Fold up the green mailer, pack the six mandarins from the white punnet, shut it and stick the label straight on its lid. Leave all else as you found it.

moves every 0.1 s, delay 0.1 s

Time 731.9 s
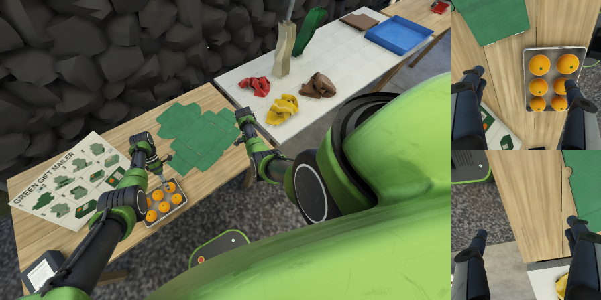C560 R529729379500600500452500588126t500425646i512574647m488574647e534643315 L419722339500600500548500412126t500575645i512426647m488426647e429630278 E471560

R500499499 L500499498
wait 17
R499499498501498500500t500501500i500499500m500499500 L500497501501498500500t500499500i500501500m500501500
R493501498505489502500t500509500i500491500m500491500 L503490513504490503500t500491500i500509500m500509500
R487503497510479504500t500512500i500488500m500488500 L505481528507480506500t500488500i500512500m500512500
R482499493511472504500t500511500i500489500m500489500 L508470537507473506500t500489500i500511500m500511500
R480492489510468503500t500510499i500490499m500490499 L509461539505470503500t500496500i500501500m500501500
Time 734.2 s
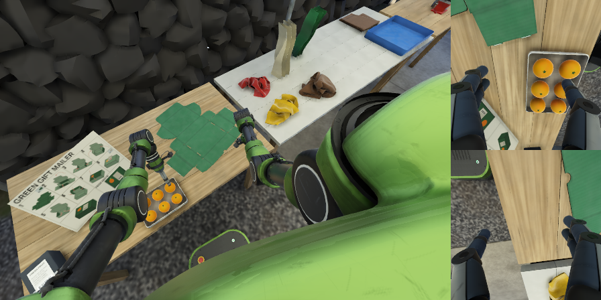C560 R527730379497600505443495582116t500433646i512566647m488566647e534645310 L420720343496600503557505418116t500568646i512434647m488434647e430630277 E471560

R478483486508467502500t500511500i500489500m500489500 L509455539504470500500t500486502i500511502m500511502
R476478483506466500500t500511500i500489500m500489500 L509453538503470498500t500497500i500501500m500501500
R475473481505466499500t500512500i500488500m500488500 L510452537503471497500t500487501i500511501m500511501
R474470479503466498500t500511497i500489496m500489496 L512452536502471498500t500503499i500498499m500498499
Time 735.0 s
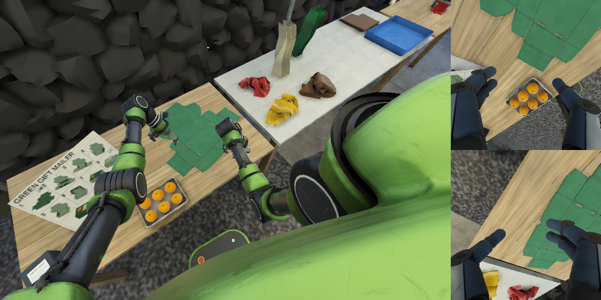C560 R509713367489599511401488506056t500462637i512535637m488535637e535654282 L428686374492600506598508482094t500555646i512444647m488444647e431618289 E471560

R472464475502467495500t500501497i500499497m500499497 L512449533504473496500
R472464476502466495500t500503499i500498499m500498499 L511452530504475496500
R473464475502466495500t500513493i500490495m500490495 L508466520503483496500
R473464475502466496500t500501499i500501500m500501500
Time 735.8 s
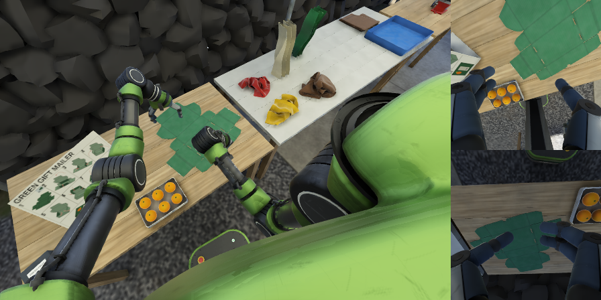C560 R489687350494599509430502429039t500472630i512528631m488528631e538655272 L433666387496600508598503519099t500559646i512442647m488442647e432612294 E471560

R473462474505467494500
R474462474506467493500
R473462474506467493500
R474464476506469494500
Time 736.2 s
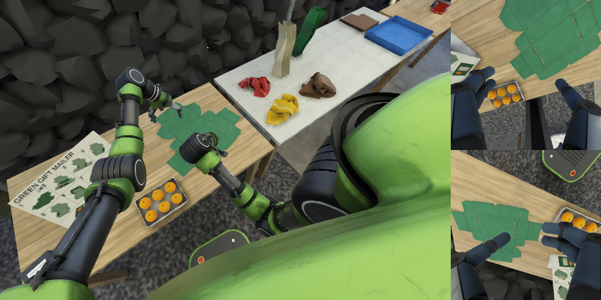C560 R479673341498599514465512407045t500468630i512531631m488531631e539655271 L433666387496600508598503518099t500559646i512442647m488442647e432612294 E471560

R481475483504479496500
R491487491502490498500
L500499499
hold
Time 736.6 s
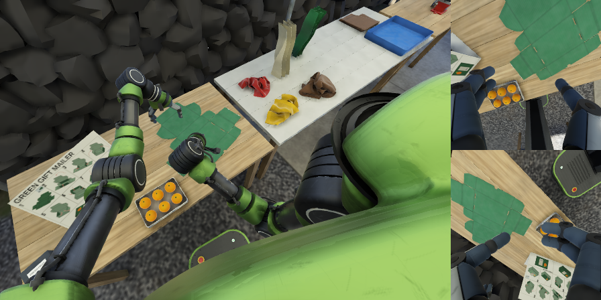C560 R473665336499598518488518402045t500468630i512531631m488531631e538655271 L433666387496600508598503518099t500559646i512442647m488442647e432612294 E471560

hold
hold
hold
L500498497
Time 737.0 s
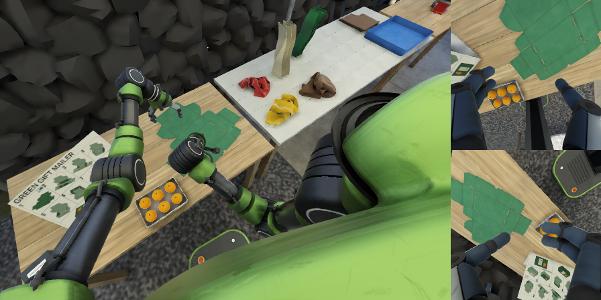C560 R473665336499598518488518402045t500468630i512531631m488531631e538655271 L433666387496600508598503518099t500559646i512442647m488442647e432612294 E471560

R500499498 L500498496
hold
hold
hold
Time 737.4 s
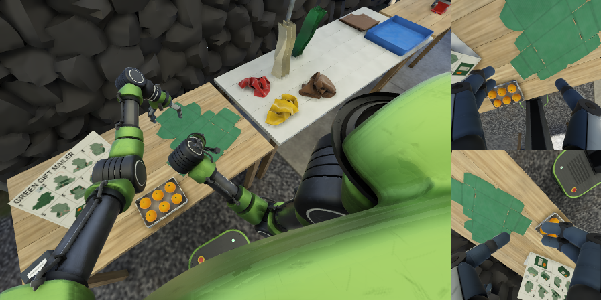C560 R473665336499598518488518402045t500468630i512531631m488531631e538655271 L433666387496600508598503518099t500559646i512442647m488442647e432613293 E471560

R500500498 B500499501
B499495503
B499489507
B498482511
B498475515
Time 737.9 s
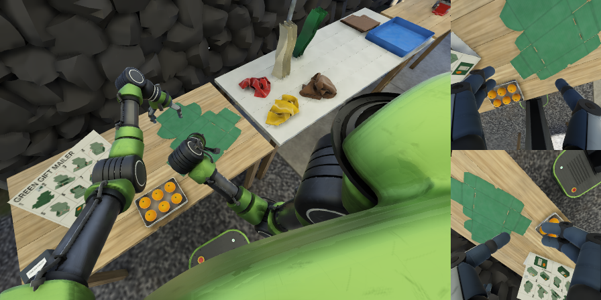C560 R474665336499598518488518402045t500468630i512531631m488531631e539655271 L433666387496600508598502518099t500559646i512442647m488442647e433613294 E471560

B497469519
B497463523
B497458526
B497453529
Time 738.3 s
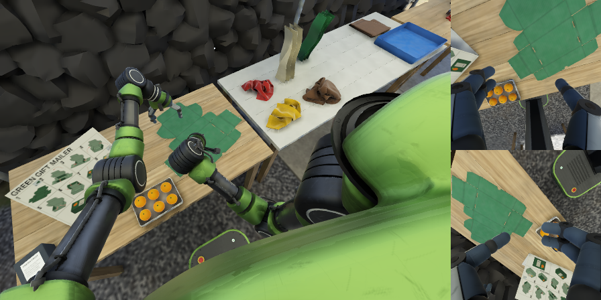C560 R474665336499598518488518402045t500468630i512531631m488531631e540655273 L433666387496600508598502518099t500559646i512442647m488442647e434613294 E471560

B497449532
B496445535
B496442537
B496439539
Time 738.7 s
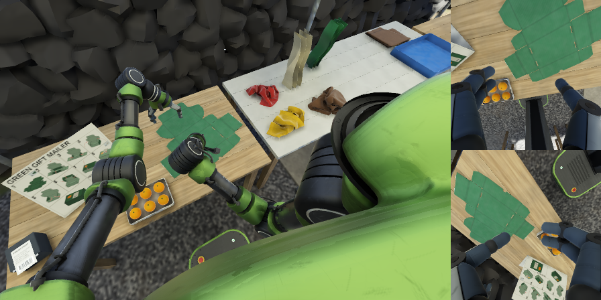C560 R474665336499598518488518402045t500468630i512531631m488531631e541655273 L433666387496600508598502518099t500559646i512442647m488442647e434613294 E471560

L502499499 B496436540
B496434541
B496433542
B496432542
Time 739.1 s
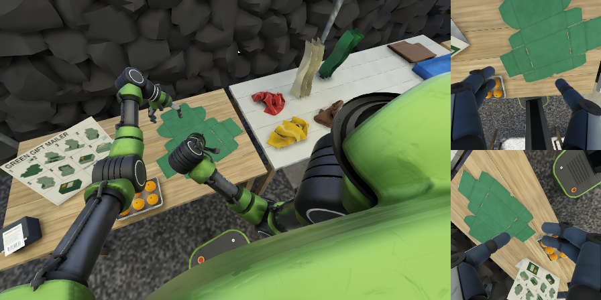C560 R473665336499598518488518402045t500468630i512531631m488531631e538655271 L433666387496600508598502518099t500559646i512442647m488442647e432613294 E471560

B495432542
B495433542
B496435541
B496437540
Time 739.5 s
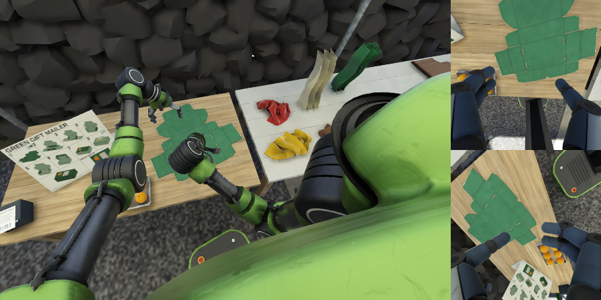C560 R473665336499598518488518402045t500468630i512531631m488531631e537655271 L433666387496600508598503518099t500559646i512442647m488442647e432613294 E471560

B496440538
B496443536
B497446534
B497450532
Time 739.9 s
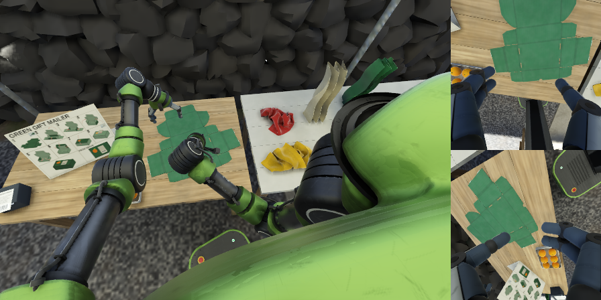C560 R473665336499598518488518402045t500468630i512531631m488531631e537655271 L432666387496600508598503518099t500559646i512442647m488442647e431613294 E471560

B496455528
B496460525
B497465522
B498471518
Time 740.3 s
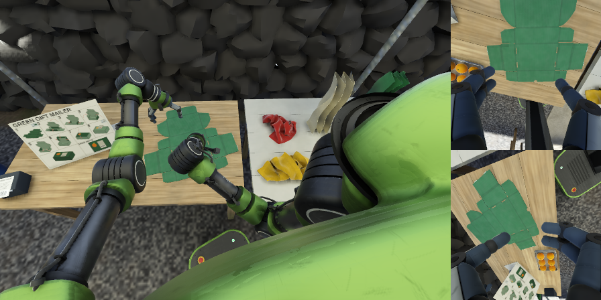C560 R473665336499598518488518402045t500468630i512531631m488531631e537655270 L432666387496600508598503518099t500559646i512442647m488442647e431613293 E471560

B498478514
B499484510
B499490506
hold
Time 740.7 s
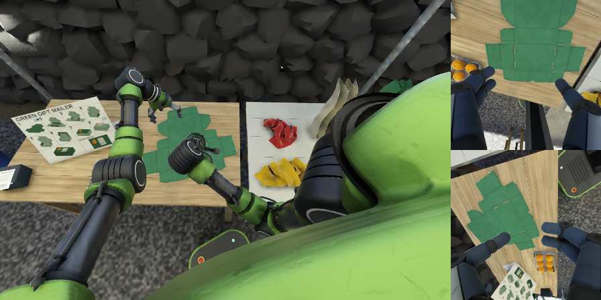C560 R473665336499598518488518402045t500468630i512531631m488531631e537655271 L432666387496600508598503518099t500559646i512442647m488442647e431613293 E471560

hold
hold
R500501498 L500500498
R501505499e499505501 L501504499e500502502
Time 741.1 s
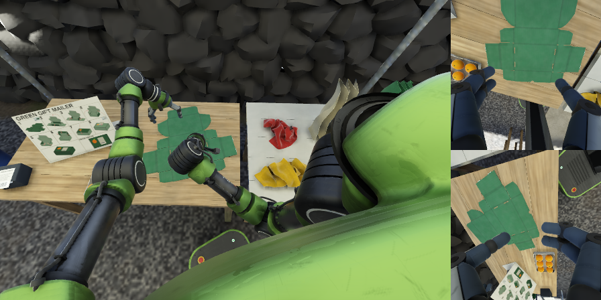C560 R473665336499598518488518402045t500468630i512531631m488531631e538655271 L433666387496600508598502518099t500559646i512442647m488442647e432613294 E471560

R501510500e498511501 L501509499e499508502
R501516500e498517501 L501516499e499515501
R500520499e498521501 L500521499e499519501
R500526498e500524500 L500526498e499522501
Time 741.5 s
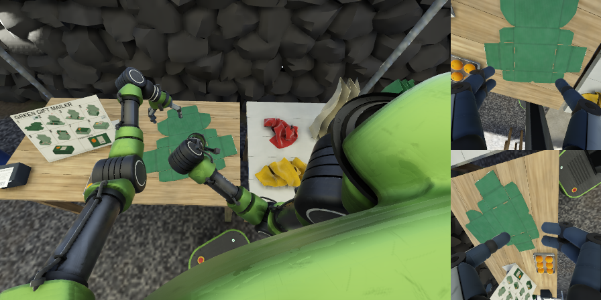C560 R473666336499598518488518402045t500468630i512531631m488531631e538656271 L433666387496600508598503518099t500559646i512442647m488442647e432614293 E471560

R499530498e502525499 L500530498e499523501
R500529499e501525500 L500528498e499523501
R500526499e499525500 L500525498e499522502
R501524499e499525501 L500523499e499522502
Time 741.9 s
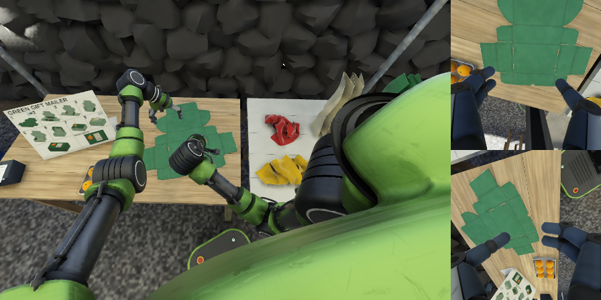C560 R473667336499598518488518402045t500468630i512531631m488531631e539656270 L433668387496600508598503518099t500559646i512442647m488442647e432614294 E471560

R500524499e499525501 L500524499e499523502
R500525499e499525501 L500525499e500523501
R500524499e498525501 L500523498e500523501
R500524498e499525501 L500524498e500523501
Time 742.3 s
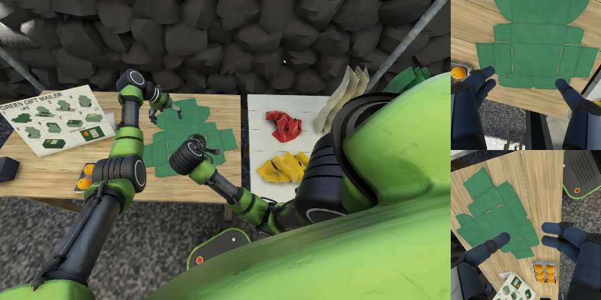C560 R473667336499598518488518402045t500468630i512531631m488531631e538655270 L433668387496600508598503518099t500559646i512442647m488442647e432613294 E471560

R500523498e498525501 L501523498e500523501
R500524499e499525501 L501524498e500523501
R500523499e498525501 L501523499e500522501
R500524499e499525501 L500524499e499522502
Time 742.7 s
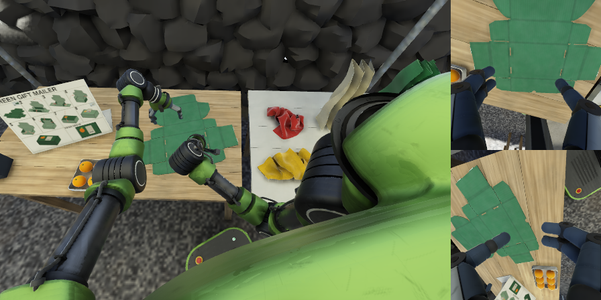C560 R473667336499598518488518402045t500468630i512531631m488531631e538656271 L433668387496600508598503518099t500559646i512442647m488442647e432614294 E471560

R500524499e499525501 L500524499e499523502
R500525499e499525501 L500524498e499523501
R500524499e499525501 L500523498e499523501
R500523499e499525501 L500523498e499523501
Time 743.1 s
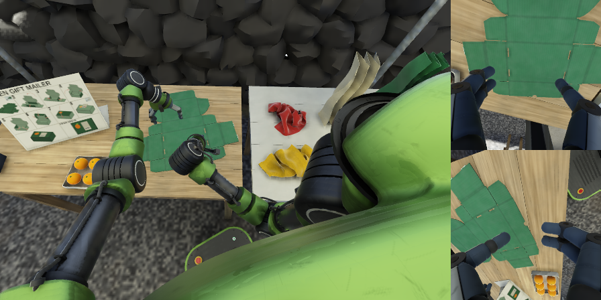C560 R473667336499598518488518402045t500468630i512531631m488531631e538655271 L433668387496600508598503518099t500559646i512442647m488442647e432613294 E471560

R501523499e499525501 L500523499e499523501
R501524499e499525501 L500524499e499523501
R500525499e499525500 L500524499e500523501
R500524499e499525501 L500524498e500523501
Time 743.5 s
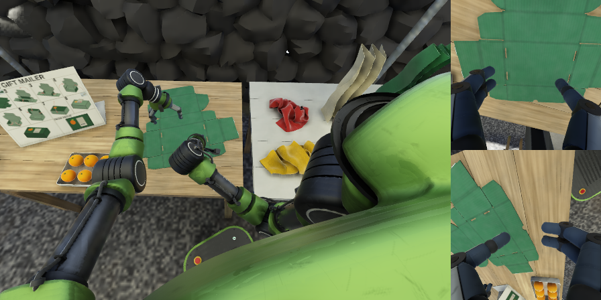C560 R473667336499598518488518402045t500468630i512531631m488531631e538656271 L433667387496600508598503518099t500559646i512442647m488442647e432614294 E471560

R500522499e498525501 L500521498e500523501
R500517498e496524502 L500517498e500522501
R500511499e496517502 L501511499e500515502
R500505499
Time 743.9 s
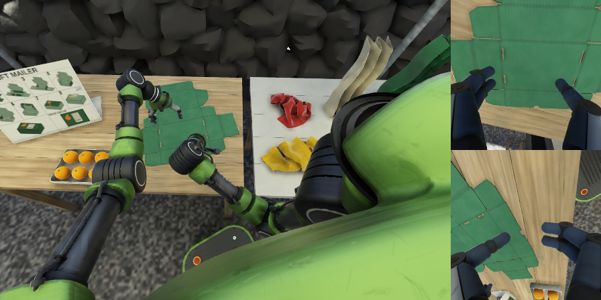C560 R473666336499598518488518402045t500468630i512531631m488531631e538655271 L433667387496600508598503518099t500559646i512442647m488442647e432613294 E471560

hold
hold
hold
hold
L501519508508499502500
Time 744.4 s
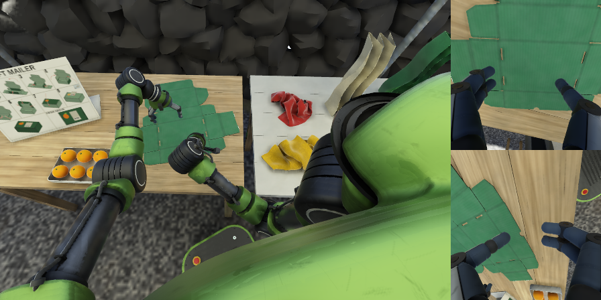C560 R473665336499598518488518402045t500468630i512531631m488531631e538655271 L433666387496600508598503518099t500559646i512442647m488442647e432613294 E471560

L503539517515497504500
L506553521520496506500
L507552520520496506500
L505543513515498505500
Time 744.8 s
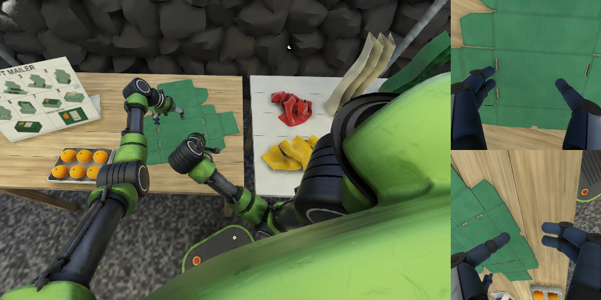C560 R473665336499598518488518402045t500468630i512531631m488531631e538655271 L434679393491597524597504522099t500559646i512442647m488442647e435619290 E471560

L502533506
L501524501
L500520499
L500514498
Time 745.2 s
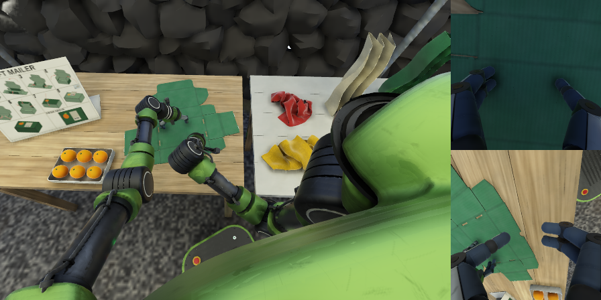C560 R473665336499598518488518402045t500468630i512531631m488531631e538655271 L435690397487593534597505524099t500559646i512442647m488442647e435620289 E471560

L500514497500499501500
Lt500501500
hold
hold
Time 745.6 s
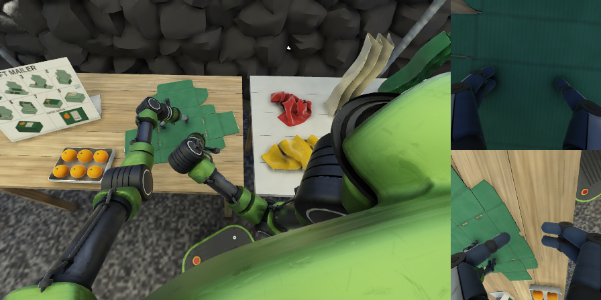C560 R473665337499598518488518402045t500468630i512531631m488531631e537655273 L434690398488593535597504524099t500558645i512442647m488441646e435619291 E471560

L501510489
L502508480m500501501
L504507470t500501501
L506507462
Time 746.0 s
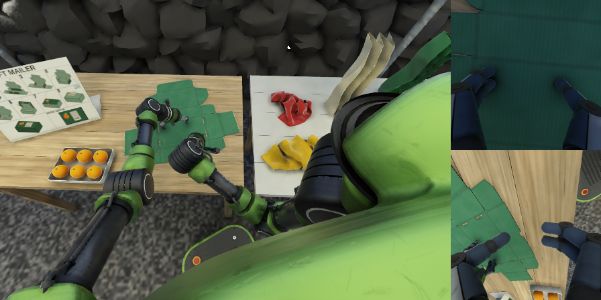C560 R473665336499598518488518402045t500468630i512531631m488531631e537655272 L435690396487593536597504524101t500560645i512442647m488441646e435623287 E471560

L506507459
L506507459t500497501
L506507461t500490501i500505500m500507501
L505507464t500482501i500512501m500513501
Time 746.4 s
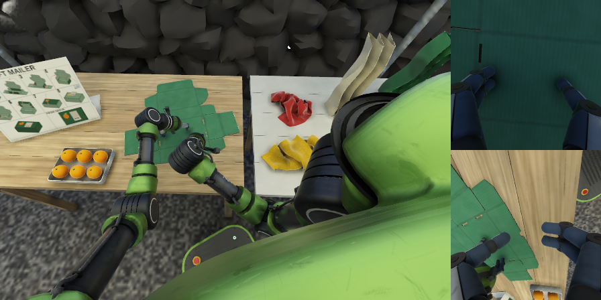C560 R473665336499598518488518402045t500468630i512531631m488531631e537655272 L437690382487592536597504525103t500562645i512442647m488440646e438638271 E471560

L504507473t500476501i500516501m500518501
Lt500484501i500509501m500513501
Lt500495500i500501500m500505501
Lt500503500i500494499m500500501
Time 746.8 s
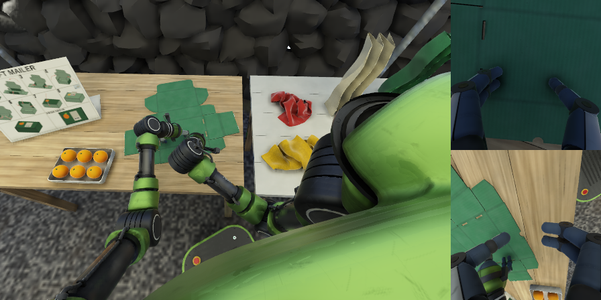C560 R473665336499598518488518402045t500468630i512531631m488531631e537655272 L438690375487592536597504524076t500546646i512455648m488450647e438641265 E471560

Lt500506500i500492499m500498500
R501499503500501500500 L500506496t500508500i500492499m500495500
R507497522501507499500 L500497496t500509500i500494500
R515494544502514498500 L501485497t500509500i500496500m500494500
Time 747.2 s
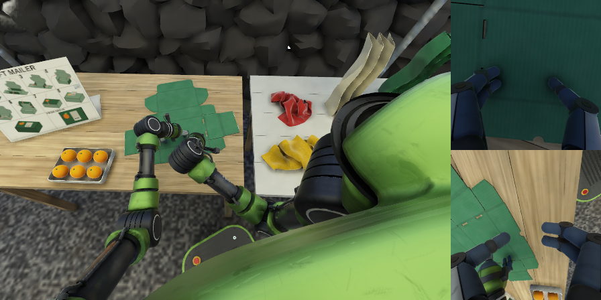C560 R473665337499598518488518402045t500468630i512531631m488531631e536655272 L438690375487593535597504525082t500548646i512447647m488449647e439642265 E471560

R519490560502518497500 L504474503500502501500t500507500i500497500m500496500
R520489561502519497500 L508467510501505501500t500505499i500496499m500496499
R514491542501513498500 L517467519503510500500t500504499
R507495520501507499500 L524468528505514500500
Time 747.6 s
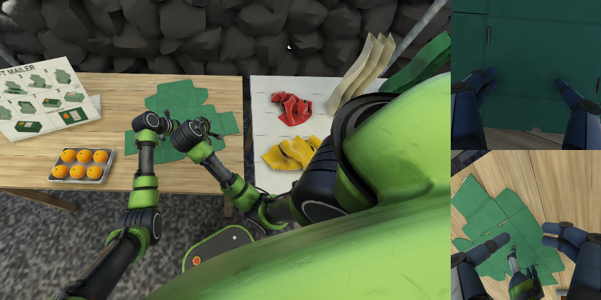C560 R479663354505598519470520407045t500468630i512531631m488531631e529654279 L439683375487593535597505522095t500557646i512444647m488444647e439640266 E471560

L529469534507516500500m500499500
L531468535507516501500
L530468535508516500500
L530468536508516500500
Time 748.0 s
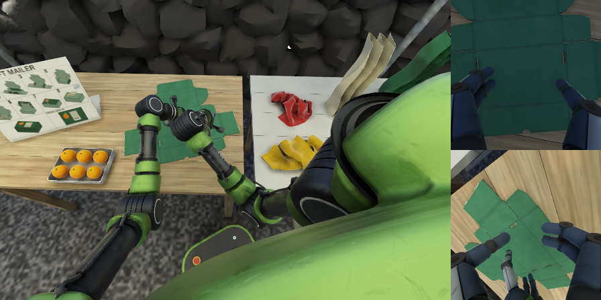C560 R481661360507598519465521409045t500468630i512531631m488531631e526653282 L449672387494590543600504505100t500559645i512442646m488442646e440633276 E471560

L530469535508516499500
L528470533508515499500
L520479522506510499500
L510489510503505500500
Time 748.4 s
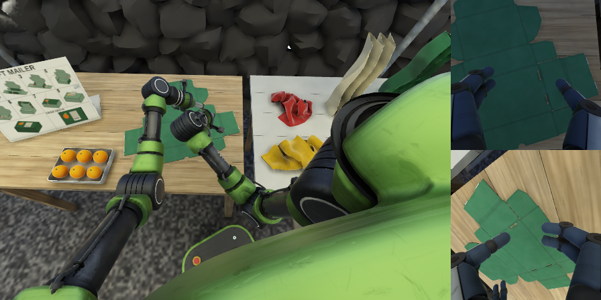C560 R481662360507598519465521409045t500468630i512531631m488531631e527653282 L461659401505585553599504483100t500559645i512442646m488442647e443620289 E471560

hold
hold
hold
hold
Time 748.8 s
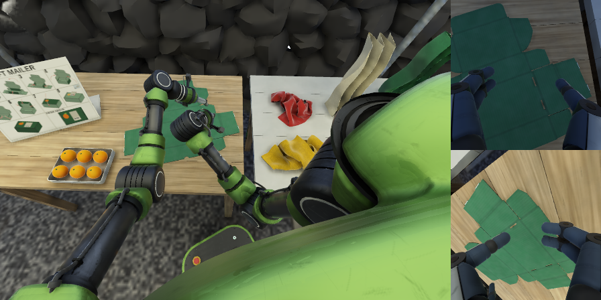C560 R481661360507598519465521409045t500468630i512531631m488531631e527653282 L462658403506584554598505481100t500559645i512442646m488442647e443619290 E471560

hold
L499499499
hold
hold
L500499499
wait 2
B499498505
B497492519
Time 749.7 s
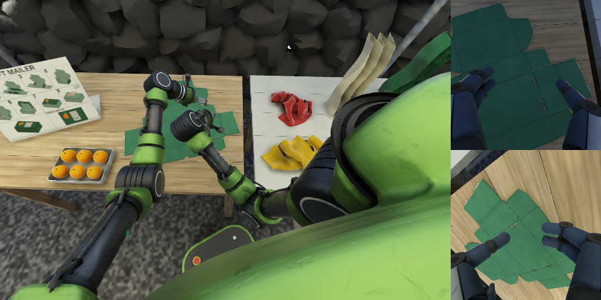C560 R481662360507598519465521409045t500468630i512531631m488531631e527653282 L462658403506584554598505481100t500559645i512442646m488442647e443619290 E471560

B493485537
B491480552
B490478558
B491479555
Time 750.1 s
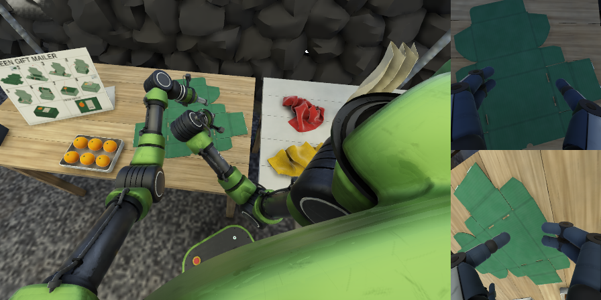C560 R481661360507598519465521409045t500468630i512531631m488531631e527653282 L462658403506584554598505481100t500559645i512442646m488442647e443619290 E471560

R500500500 B492483543
B495490526
hold
hold
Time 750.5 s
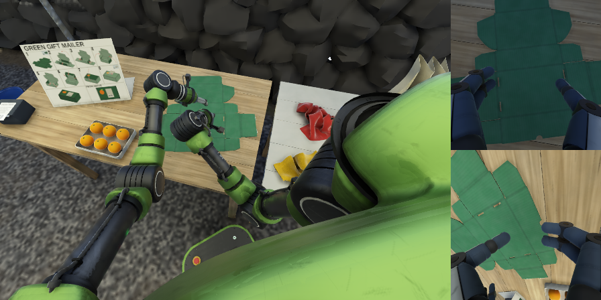C560 R480662360507598519465521409045t500468630i512531631m488531631e526653282 L462658403506584554598505481100t500559645i512442646m488442647e442619290 E471560

hold
hold
hold
hold
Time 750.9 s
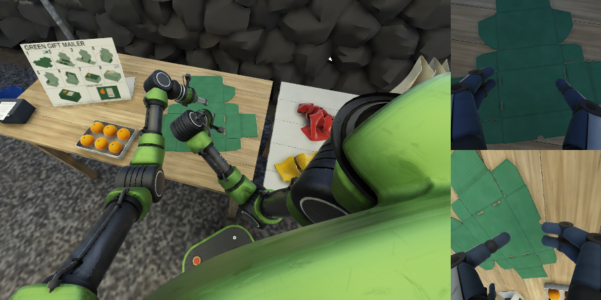C560 R481662360507598519465521409045t500468630i512531631m488531631e527653282 L462658403506584554598505481100t500559645i512442646m488442647e443619290 E471560

hold
hold
L499499499
hold
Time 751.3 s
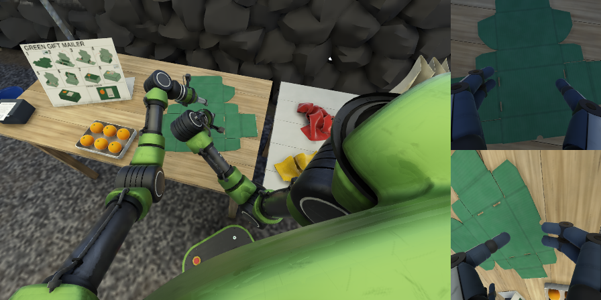C560 R481662360507598519465521409045t500468630i512531631m488531631e527653282 L462658403506584554598505481100t500559645i512442646m488442647e443619290 E471560

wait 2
R500501499 L500501499
R500507499e499508501 L500507499e500507501
R500516499e499517501 L500516498e500516501
R500523499e499524501 L500523498e500523501
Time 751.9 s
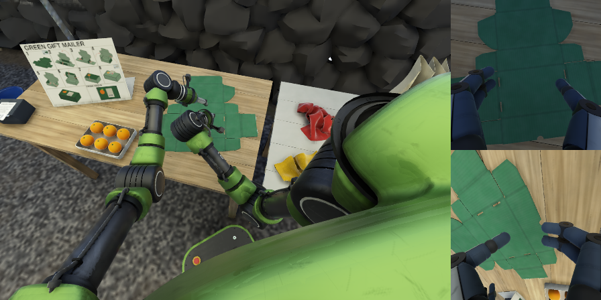C560 R481662360507598519465521409045t500468630i512531631m488531631e527653282 L462658403506584554598505481100t500559645i512442646m488442647e443619290 E471560

R500523499e499524501 L500523499e500523501
R500518499e499519501 L500517499e500518502
hold
hold
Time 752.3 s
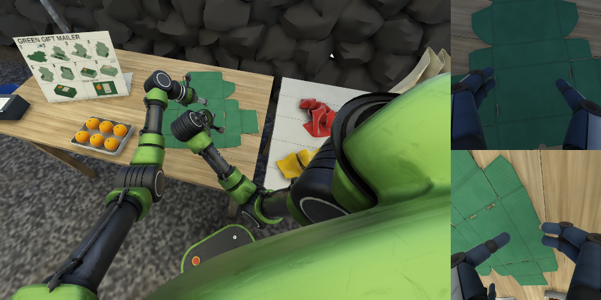C560 R481662360507598519465521409045t500468630i512531631m488531631e527653282 L462658403506584554598505481100t500559645i512442646m488442647e443619290 E471560

hold
hold
hold
R499517499 L498521500
